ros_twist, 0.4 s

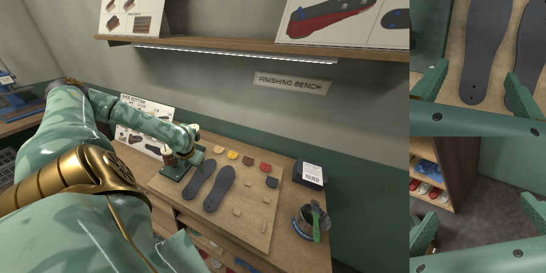R 310 -425 66, 60 53 -61, 77 -60 24, 110. L 337 430 130, 28 12 -95, 38 -92 0, 75. Base. Head 52 37. Camera 110 68 615, 49 62 -61, 78 -62 0

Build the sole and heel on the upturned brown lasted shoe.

right_twist: {linear: {x: 0.000, y: 0.000, z: 0.000}, angular: {x: 0.00, y: 0.00, z: 0.00}}
right_gripper: {position: 0.110}
left_twist: {linear: {x: -0.014, y: -0.023, z: -0.119}, angular: {x: 0.00, y: 0.00, z: 0.00}}
left_gripper: {position: 0.075}
cmd_vel: {linear: {x: 0.000, y: 0.000}, angular: {z: 0.000}}
head: {pan: 0.00, tilt: 0.00}
